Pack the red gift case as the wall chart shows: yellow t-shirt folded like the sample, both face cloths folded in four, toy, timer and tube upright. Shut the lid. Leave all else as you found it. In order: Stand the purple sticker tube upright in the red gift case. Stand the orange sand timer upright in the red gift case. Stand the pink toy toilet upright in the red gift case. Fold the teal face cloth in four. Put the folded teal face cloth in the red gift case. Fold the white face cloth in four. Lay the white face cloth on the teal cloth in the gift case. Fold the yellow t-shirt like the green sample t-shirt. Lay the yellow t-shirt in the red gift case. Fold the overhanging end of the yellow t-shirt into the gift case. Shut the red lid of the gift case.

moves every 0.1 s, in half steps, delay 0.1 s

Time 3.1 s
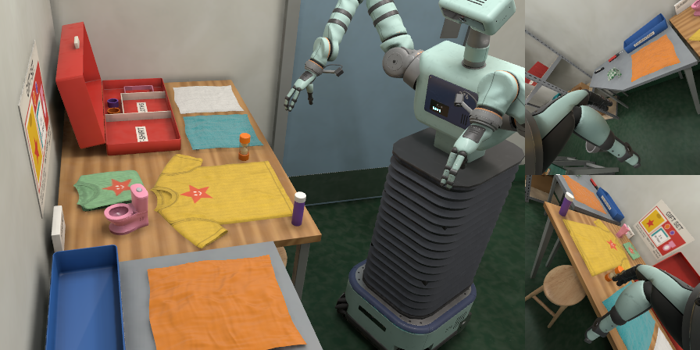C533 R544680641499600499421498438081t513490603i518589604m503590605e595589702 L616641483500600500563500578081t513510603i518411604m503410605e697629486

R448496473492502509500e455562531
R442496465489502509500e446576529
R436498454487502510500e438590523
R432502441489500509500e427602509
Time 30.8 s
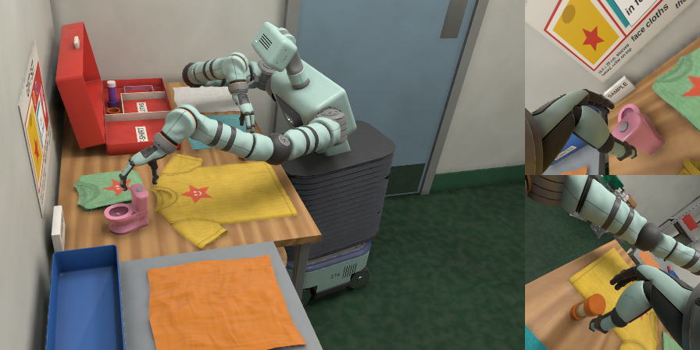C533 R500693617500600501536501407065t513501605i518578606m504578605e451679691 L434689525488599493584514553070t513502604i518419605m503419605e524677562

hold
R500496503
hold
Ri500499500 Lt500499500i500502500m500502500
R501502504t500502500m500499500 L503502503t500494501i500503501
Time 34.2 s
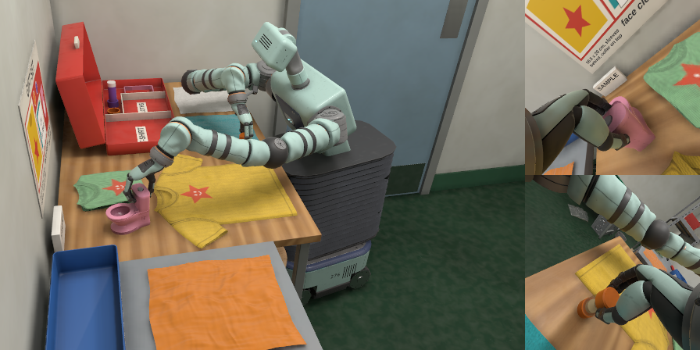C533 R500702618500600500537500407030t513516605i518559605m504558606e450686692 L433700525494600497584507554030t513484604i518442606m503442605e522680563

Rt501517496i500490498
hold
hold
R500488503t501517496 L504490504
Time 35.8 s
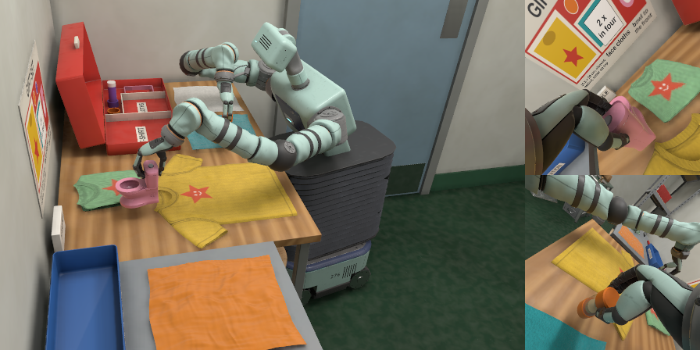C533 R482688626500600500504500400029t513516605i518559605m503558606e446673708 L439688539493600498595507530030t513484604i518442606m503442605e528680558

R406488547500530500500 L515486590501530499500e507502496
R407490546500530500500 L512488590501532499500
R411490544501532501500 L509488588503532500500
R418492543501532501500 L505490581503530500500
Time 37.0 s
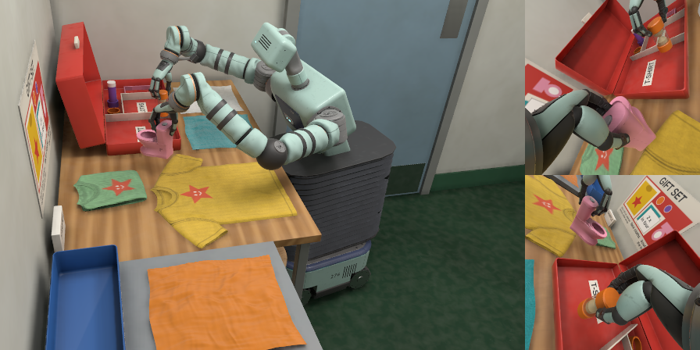C533 R421685656501600500437501422029t512516605i518558605m503558605e447674741 L438685595494600503591507459030t513484604i518442606m503442605e518682566

R420496541501528501500 L482496578501530501500
R422496539501530501500 L482496575501530501500
R425496536500530503500 L483496571501530501500
R429496534500528503500 L485496567501530501500
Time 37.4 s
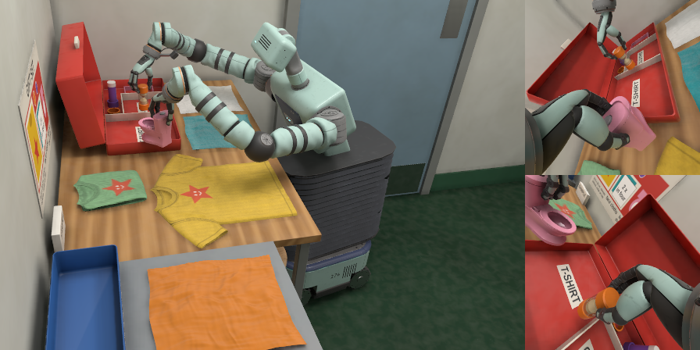C533 R403685666501600500422501438029t512516605i518558605m503558605e447674741 L433685612495600504579507439030t513484604i518442606m503442605e510681576

R437496530501528501500 L485496561500530500500
R444496526501528501500 L488496552500530500500
R451496521500528503500 L490498544501528501500
R459498516500522503500 L493504535501518501500
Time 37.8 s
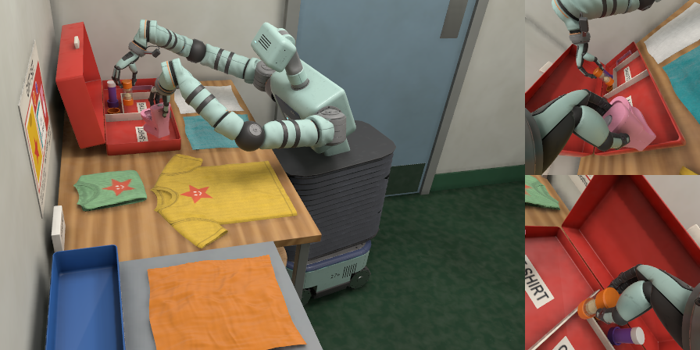C533 R389685673501600500410501456029t512516605i518558605m503558605e446673738 L429685625496600506562507422030t513484604i518442606m503442605e503679587

R465502513500516503500 L495510531499510501500
R469512511500512503500 L496518530499508501500i499512496m501507497
R473522510501508501500 L496526527501506501500
R477528509500508500500 L496532521501506501500
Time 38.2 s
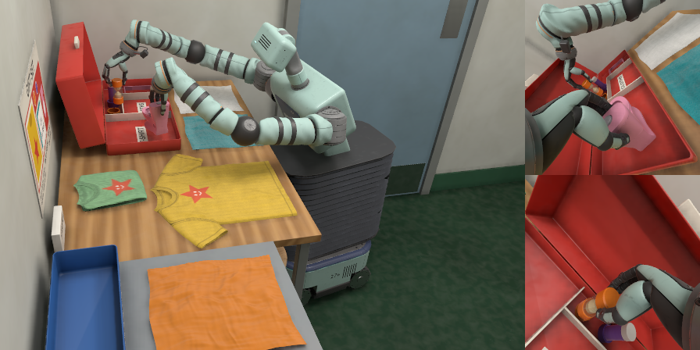C533 R380688676501600500406500467029t512516605i518558605m503558605e446675736 L427689633497600506555507417029t513485604i518443605m504443605e501681592

R482528504499508501500 L499532516500506500500
R489522503 L501524510500504500500
R496512501501502501500 L503512506
L503504503
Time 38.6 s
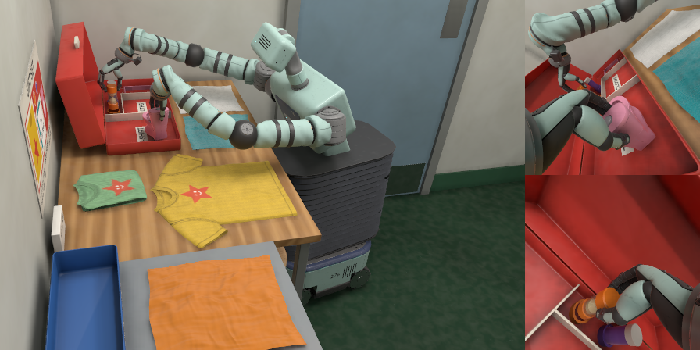C533 R376694678500600500404500471029t512516605i518558605m503558605e445677736 L426696636497600506552507415029t513485604i518443605m504443605e500685593

hold
hold
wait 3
R507496499 L507494496
R508496497
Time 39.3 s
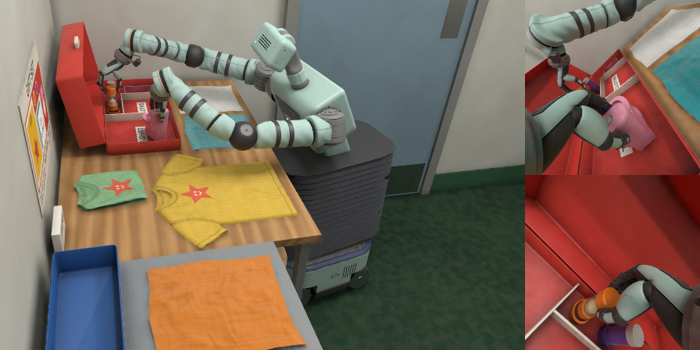C533 R376695677500600500404500471029t512516605i518558605m503558605e445677736 L426696636497600506552507415029t513485604i518443605m504443605e500685593

L506496497
hold
hold
R503496500
R503498500 L503498500
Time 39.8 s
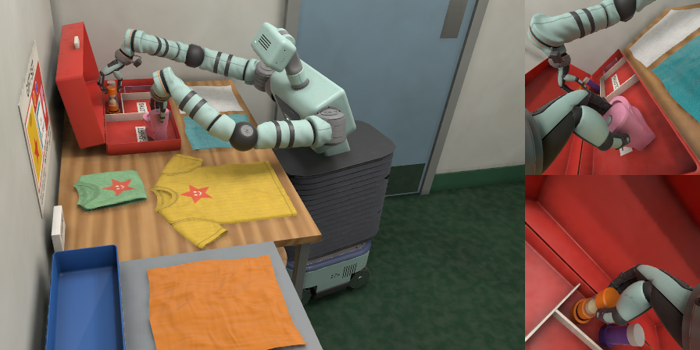C533 R376695677500600500404500471029t512516605i518558605m503558605e445677736 L426696636497600506552507415029t513485604i518443605m504443605e501685592

R503504500 L504500499
R503508500 L504502499
R504510501 L504504499
R506512500 L504504501500502500500
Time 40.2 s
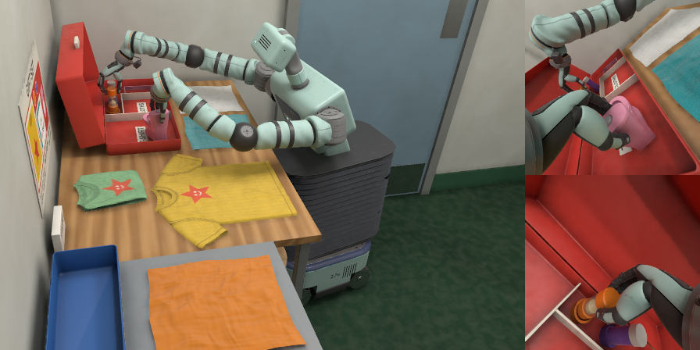C533 R376697677500600500404500471029t512516605i518558605m503558605e445678737 L426697636497600506552507415029t513485604i518443605m504443605e501686592

R504512499 L503502500
R503512500 L504502499
R503508500
R503504500 L504498499
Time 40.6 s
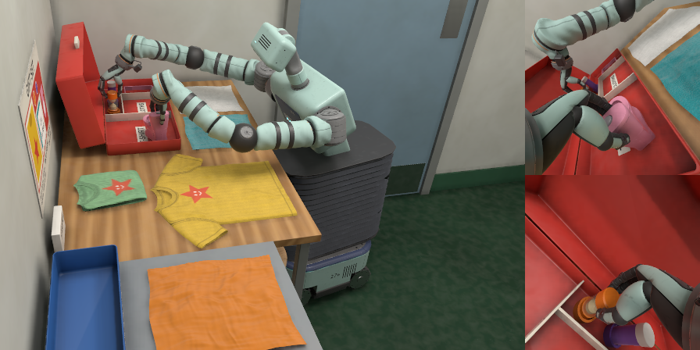C533 R376700677500600500404500471029t512516605i518558605m503558605e445680738 L426699636497600506551507414029t513485604i518443605m504443605e501687592

hold
hold
hold
Rt500509499i500495499m501496499 Lt501491499i499505499m500504499
Rt500501500i500499500m500499500 Lt500499500i500501500m500501500
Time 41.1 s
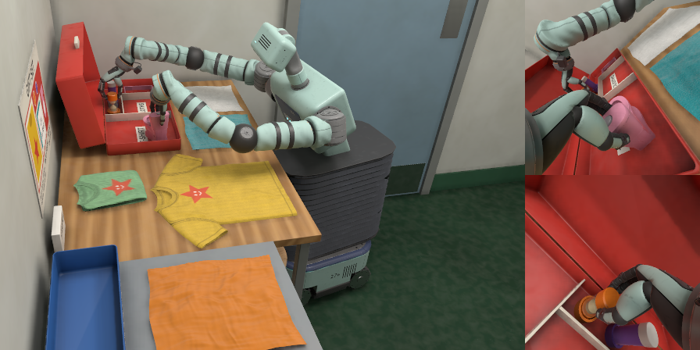C533 R376701677500600500404500471029t512516605i518558605m503558605e445680738 L426699636497600506551507414030t513485604i518443605m504443605e501687592

Rt500499500i500501500m500501500 Lt500501500i500499500m500499500
Rt500499500i500502500m500502500 Lt500501500i500498500m500498500
Rt500499500i500503500m500503500 Lt500501500i500498500m500497500
Rt500498500i500503500m500503500 Lt500502500i500497500m500497500
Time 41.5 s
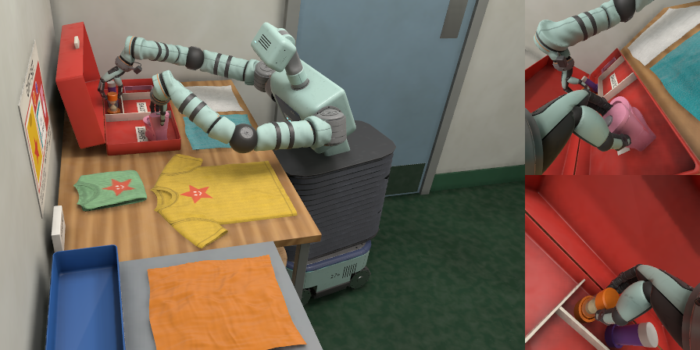C533 R376701677500600500404500471033t512514605i518560605m503559606e445680738 L426699636497600506551507414033t513487605i518441605m504441605e501687592

Rt500493500i500508500m500510500 Lt500508500i500490500m500490500
Rt500488500i500513500m500514500 L503498500t499512500i500485500m500485500
Rt500490500i500512500m500513500 Lt499509500
Rt501495500 Lt500504500
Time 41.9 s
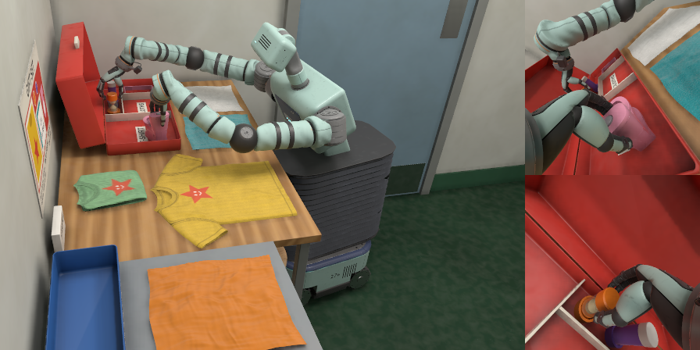C533 R376701677500600500404500471052t512506605i518571606m503571606e445680738 L426699636497600506551507414054t513496605i518429606m504429605e501687592

hold
hold
hold
hold
R504486499 L506492500
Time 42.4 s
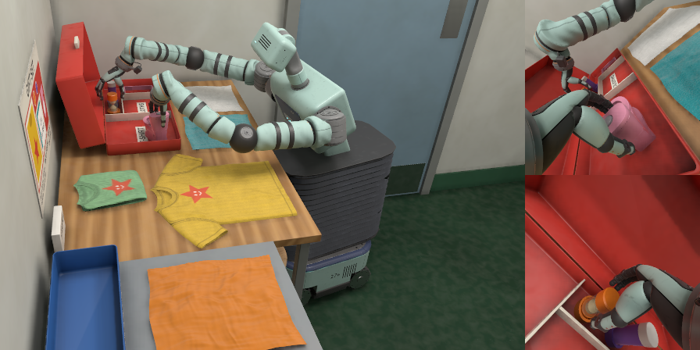C533 R376701677500600500404500471060t513503605i518575605m503576606e445680738 L426699636497600506551507414060t513498605i518425606m504425605e501687592

R504476499t500498500i500502500m501501500 L506484500i500499500
R506460500 L504474499
R506448500t500498500i500502500m500502500 L504468499m500499500
R504448499 L506464500
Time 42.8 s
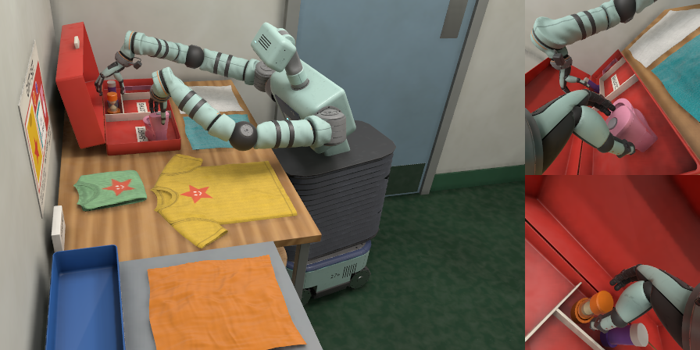C533 R376694677500600500404500471063t513501605i518577606m504577606e445677736 L426694636497600506551507414061t513498605i518424606m504424605e500684593

R504456499500498500500 L503466500
R508468497500484500500 L503468500
R516476493500470500500 L504470499500498500500t500501500i500499500
R524480487500464500500 L507474496500490500500t499500500i500500499
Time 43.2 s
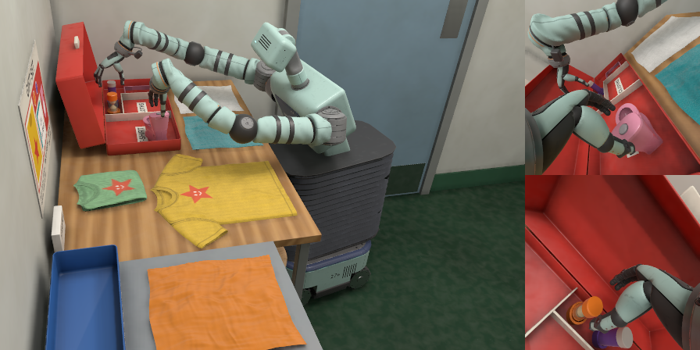C533 R377687676501600500408501460064t513501605i518578606m503578606e445674734 L426688636497600506552507415061t513498605i518424606m504424605e500679595

R534482483500464500500 L511478489499484499500i500501500m500501500
R544484476500464500500 L518478479499480499500t500496500i500502500m500502500
R548486471500464500500 L524478470499478499500t500499500i500501500m500501500
R551488469500462500500 L531480460497478497500t500498500i500503500m500501500
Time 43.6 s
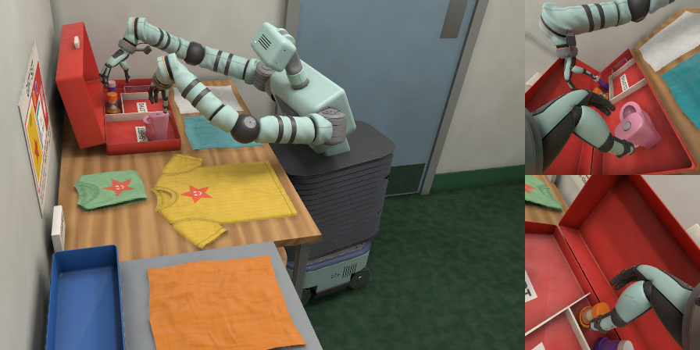C533 R385684671500600501423500436064t513501605i518578606m503578606e445675735 L429684631497600505564505423058t513496605i518425605m504425605e503678589

R552488467500462500500 L535480453497478497500t500493500i500506500m500503500
R552490467499464499500 L539482449499478499500t500499500i500501500m500501500
R551492469499464499500 L541484445499478499500i500499500
R547494470500462500500 L542486443497478497500i500497500
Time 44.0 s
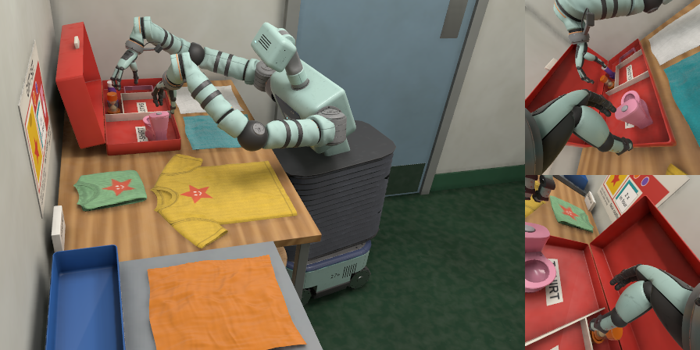C533 R396683664500600500444500417064t513501605i518578606m503578606e445676735 L437680620498600502576503435054t513494605i518428605m504427605e509678577

R542496469500462500500 L544486442499478496500i500499500
R541498470500464500500 L541488445499478496500
R541498470500464500500 L538492447497478497500t500499500i500501500m500501500
R541498470500464497500 L537494452499480499500t500497500i500503500m500502500
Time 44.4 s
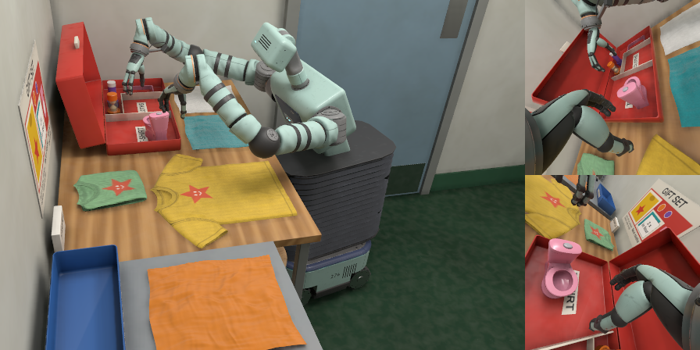C533 R405683657499600500470500405064t513501605i518578606m503578606e444678731 L445679608500600501586501449055t513495605i518427605m504426605e518676567

R539498469500462497500 L537496455499478499500t500499500i500502500
R539498469500462500500 L535498456499478499500t500498500i500502500
R539498469500464500500 L535496456501478499500t500493500i500505500m500503500
R539500469500464500500 L535496456501478499500t500499500i500502500m500501500
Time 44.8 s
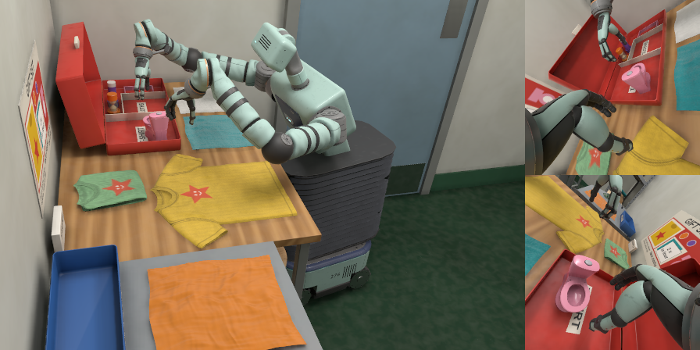C533 R413683650500600500498500400064t513501605i518578606m503578606e444678725 L453679597500600501594500465050t513492605i518430605m504429605e528675559

R539502469500464500500 L532496456500478500500t500494500i500505500m500503500
R537502469500464500500 L534496457500478500500t500502500i500498500m500501500
R534502469500464500500 L535496456500478500500t500501500i500499500
R532502470500464500500 L535498456499478499500
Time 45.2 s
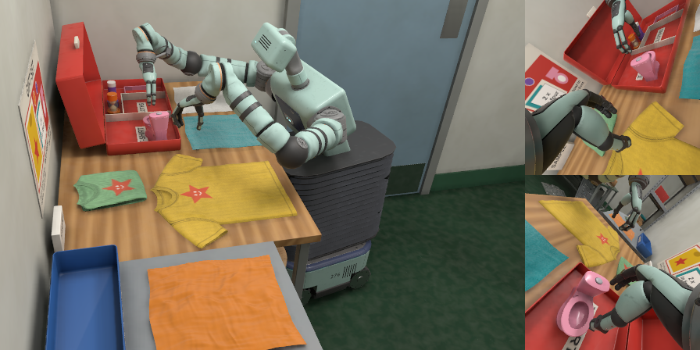C533 R421684643500600501526501404064t513501605i518578606m503578606e444679717 L460678587500600501598501481046t513490605i518431605m504430605e538674553

R528504472500464500500 L534498457499478499500t500500499m500501500
R524512473500470500500 L532496459500478500500
R520520474500478500500 L531496463500480500500t500499500i500501500
R515518482500486500500 L524496473500486500500
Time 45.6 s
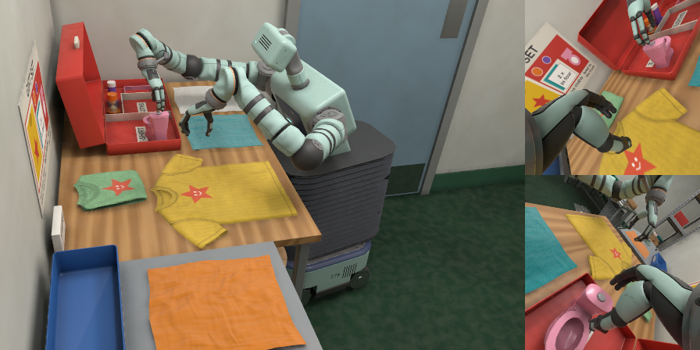C533 R426687636500600501548501412064t513501605i518578606m503578606e445680709 L467679578500600501600500498046t513490604i518431605m504431605e547673549

R508510491500492500500 L515496484500492500500
R503504497 L508496494499496499500
R501500501500498500500 L503496500
Le487512501
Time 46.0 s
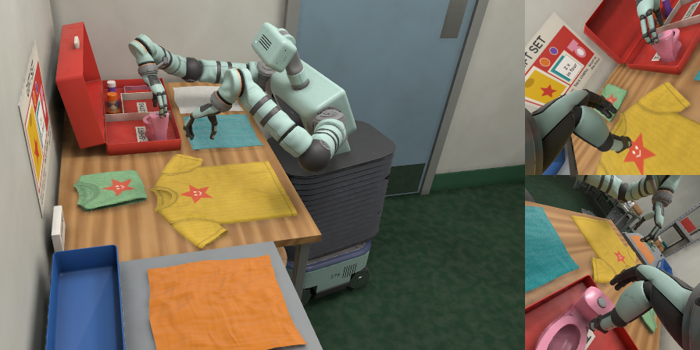C533 R427689635500600501552501414064t513501605i518578606m503578606e446681707 L469679575500600500600500502045t513489605i518432605m504431605e550672549

hold
hold
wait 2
L501496504
R500498506 L499496504
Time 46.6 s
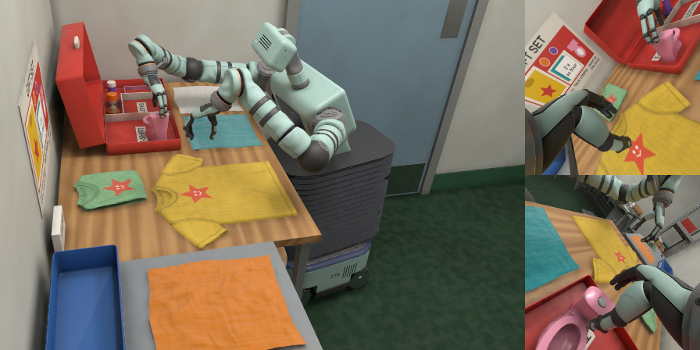C533 R427689635500600501552501414064t513501605i518578606m503578606e446680707 L469679575500600500600500502045t513489605i518432605m504431605e549673549

L499496504
hold
hold
R504502501
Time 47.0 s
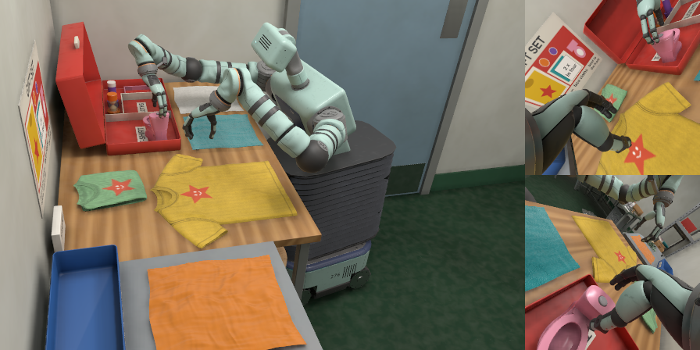C533 R427689635500600501552501414064t513501605i518578606m503578606e445681707 L468679576500600500600500502045t513489605i518432605m504431605e548673549

R504508501t500502500i500499500m500500499
R504516501t500507500i500495500m500498499
R503522503t500503500i500496500m500496500
R501526501t500503500i500497500m500496500
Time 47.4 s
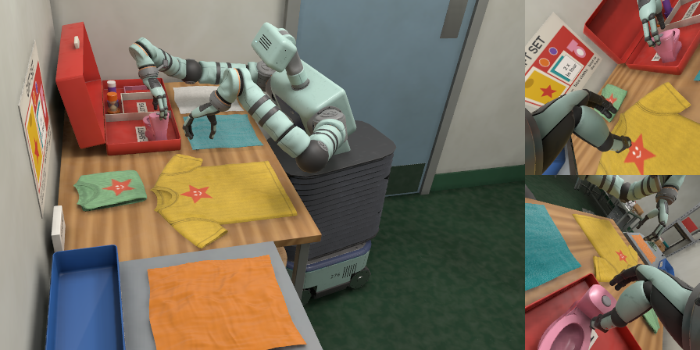C533 R427693635500600501552501414059t513504605i518575606m503577605e445683708 L469679576500600500600500502045t513489605i518432605m504431605e548673549

R501524501t500502500i500498500m500498500
R503518503t500508500i500495500m500497500
R503510503t500501500i500498500
R501504501t500504500i500497500m500497500
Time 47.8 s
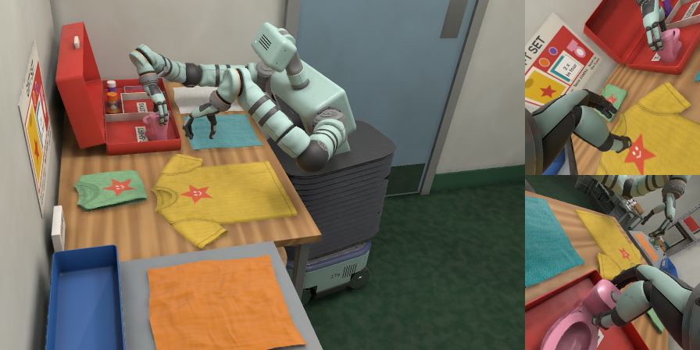C533 R427698635500600501552501414050t513509605i518570606m503572605e445687709 L468679576500600500600500502045t513489605i518432605m504431605e548673549

Rt499498500i500501500m500499500
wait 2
Rt500503500i500495500m500495500
Rt500503500i500496500
Ri500495500m500495500
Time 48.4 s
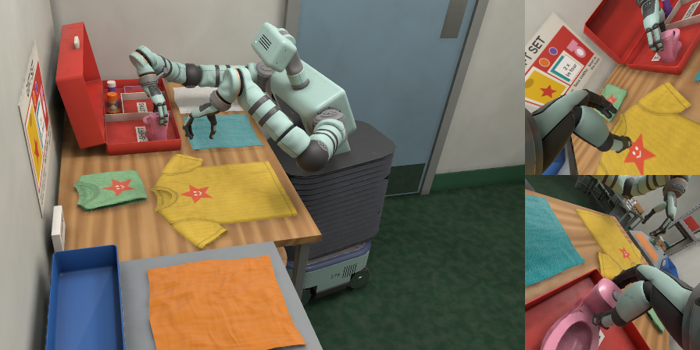C533 R427699635500600501552501414047t513509605i518569606m503569605e445687709 L468679576500600500600500502045t513489605i518432605m504431605e548673549

Rt500503500i500495500m500495500
Ri500495500m500495500
Rt500504500i500494500m500495500
Rt500504500i500494500m500495500
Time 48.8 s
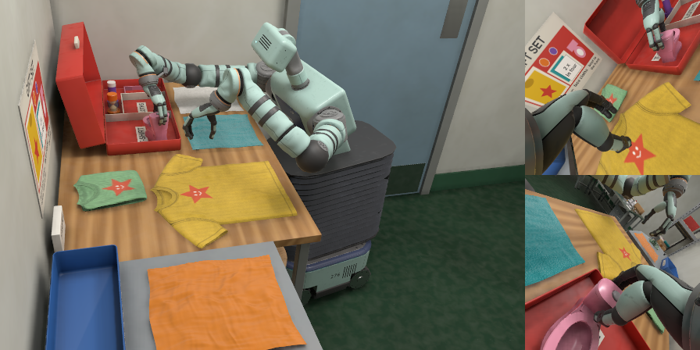C533 R427699635500600501552501414038t513512605i518563606m503563605e445687709 L468679576500600500600500502045t513489605i518432605m504431605e548673549

Rt500505500i500494500m500495500
Rt500505500i500494500m500495500
Rt500504499i500497499m500499499
Rt501511498i500494498m500498499
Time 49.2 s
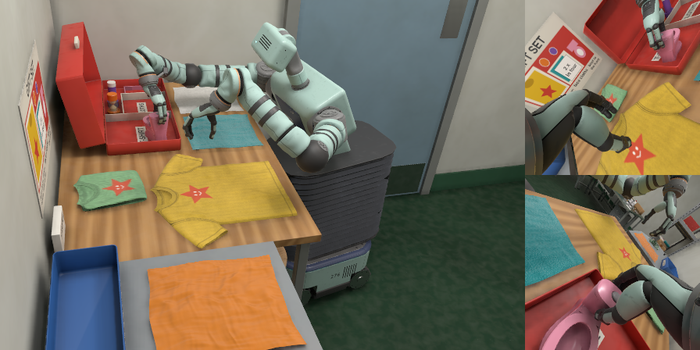C533 R427699635500600501552501414032t513514605i518558606m503559605e445687709 L469679576500600500600500502045t513489605i518432605m504431605e548673549

Rt501517496i500491497m500496498
Rt501519496i499489497m500495498
Ri499488497m500494498
hold
hold
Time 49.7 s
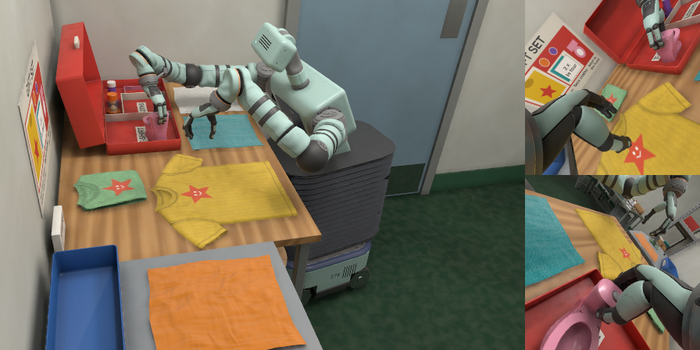C533 R427699635500600501552501414030t513516605i517558605m503559605e445687709 L468679576500600500600500502045t513489605i518432605m504431605e548673549

R503490503
R503480503
R503466503
R503456503
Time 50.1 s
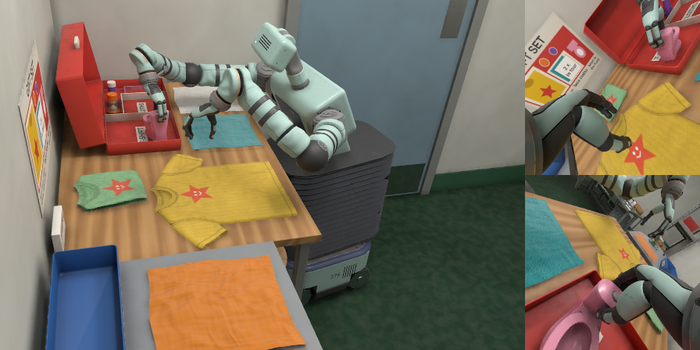C533 R427695635500600501552501414030t513516605i517558605m503559605e445685709 L468679576500600500600500502045t513489605i518432605m504431605e549673549

R503460503499508501500
R501470504499516501500
R496478510499524499500
R493482516499530499500
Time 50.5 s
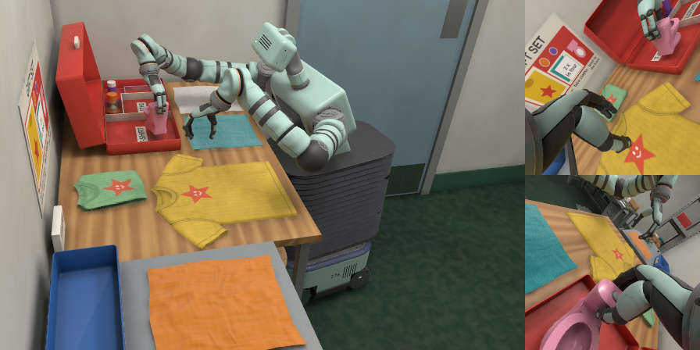C533 R427688636500600500542500409030t513516605i517558605m503559605e445681710 L469679576500600500600500502045t513489605i518432605m504431605e549673549

R489484523500534500500
R486484528500536500500
R483486531500536500500
R482488535500534500500
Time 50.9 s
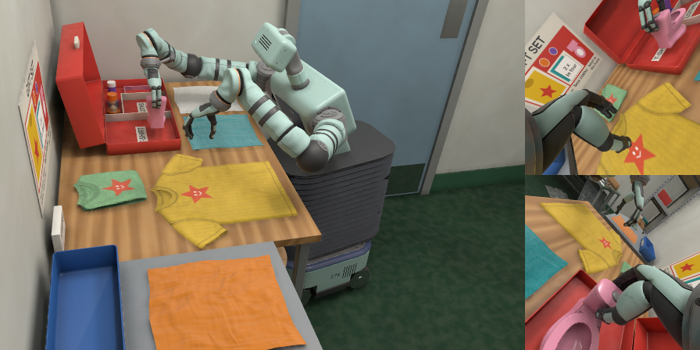C533 R423686641500600500516500401030t513516605i517558605m503559605e444680719 L469678576500600500600500502045t513489605i518432605m504431605e549673549

R479488538500534500500
R478490540500536500500
R479492541500536500500
R478492543500534500500
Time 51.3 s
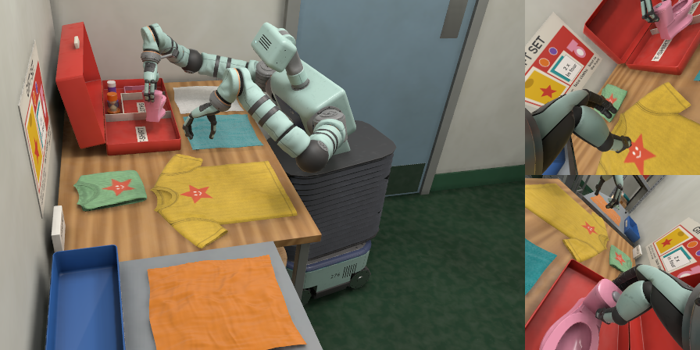C533 R418684650500600500488500401030t512516605i517558605m503559605e444679729 L468679576500600500600500502045t513489605i518432605m504431605e548673549

R478492540500534500500
R479494538501534501500
R480496537501534501500
R480496537500536500500
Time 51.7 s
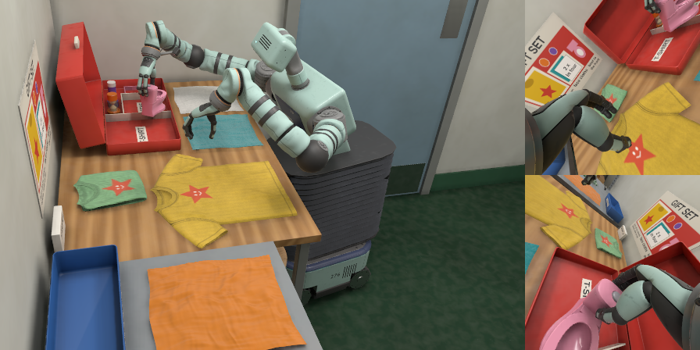C533 R413684658500600500463500407030t512516605i517558605m503559605e445678737 L468679576500600500600500502045t513489605i518432605m504431605e548673549

R482496538500536500500
R482496538500534500500
R480498540500534500500
R479498541500536500500
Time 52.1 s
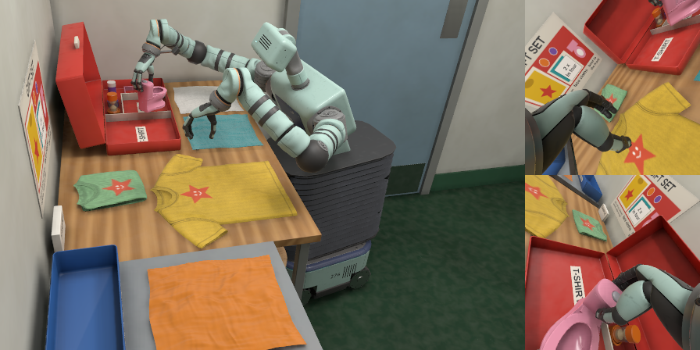C533 R408684666500600500439500421030t512516605i517558605m503559605e447676745 L468678576500600500600500502045t513489605i518432605m504431605e548673549

R479496541500536500500
R480498543501534501500
R479498544501534501500
R478498543500534500500
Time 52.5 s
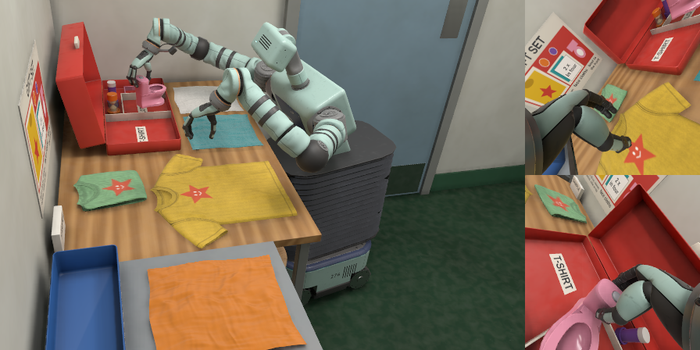C533 R403684676500600500420500440030t512516605i517558605m503559605e450674750 L468678576500600500600500502045t513489605i518432605m504431605e548673549

R479500541501534499500
R482498541500532500500
R486498531500524500500
R492498520501514501500
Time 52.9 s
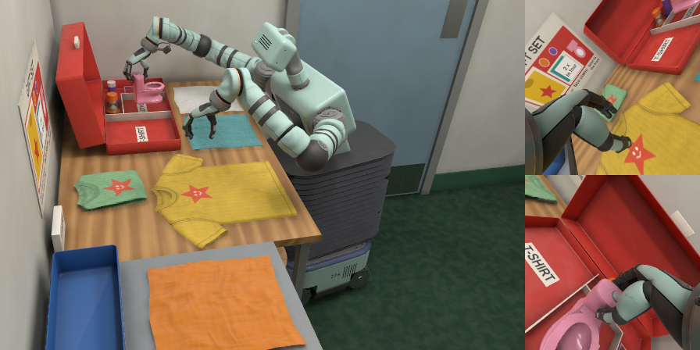C533 R398685684501600500408500460030t512516605i517558605m503559605e451672754 L468678576500600500600500502045t513489605i518432605m504431605e548673549

R497496509501506501500
hold
hold
hold
hold
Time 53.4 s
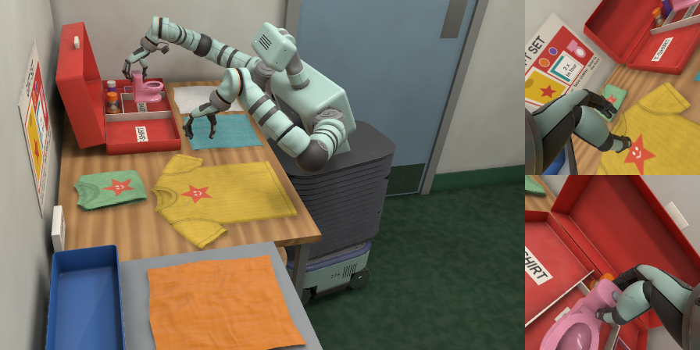C533 R398685685500600500407500463030t512516605i517558605m503559605e452672754 L468678576500600500600500502045t513489605i518432605m504431605e548673549

hold
R504498499
hold
R503496500
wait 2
B499501499
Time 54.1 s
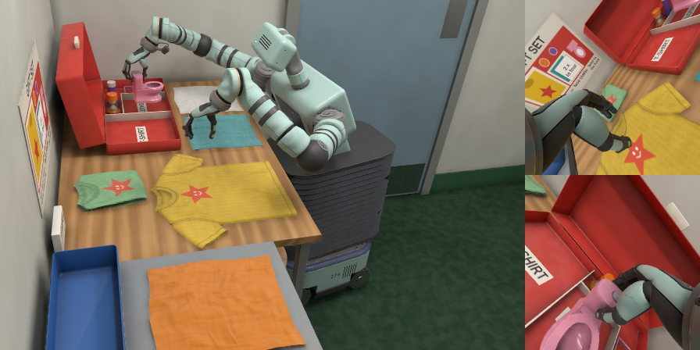C533 R398685685500600500407500463030t512516605i517558605m503559605e451672754 L468678576500600500600500502045t513489605i518432605m504431605e548673549

B494508492
B486520480
B480529471
B479529470
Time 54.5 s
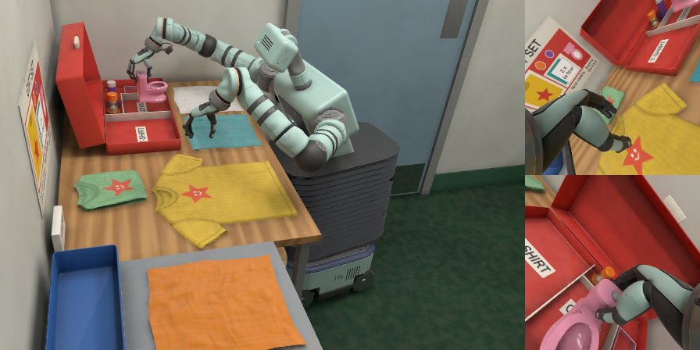C533 R405685691500600500405500468030t512516605i517558605m503559605e463672756 L470678578501600500600499497045t513489605i518432605m504431605e549673547

B485521478
hold
hold
hold
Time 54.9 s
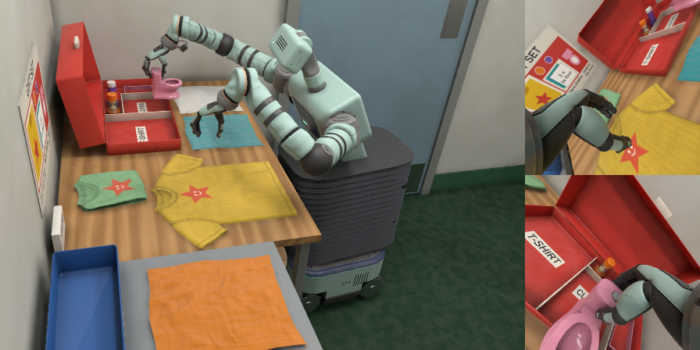C533 R412685694500600501404500471030t512516605i517558605m503559605e471673758 L472679579500600500600500493045t513489605i518432605m504431605e549674545

hold
hold
hold
hold
